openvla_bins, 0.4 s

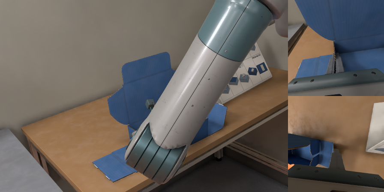R 253 19 1336, -14 97 22, 81 -1 58, 0. L -34 164 1168, -40 32 86, 82 -30 49, 3. Base. Camera 1402, -10 -92 -38

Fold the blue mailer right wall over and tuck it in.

122 161 135 124 125 135 0 128 128 128 128 128 128 0 128 128 128
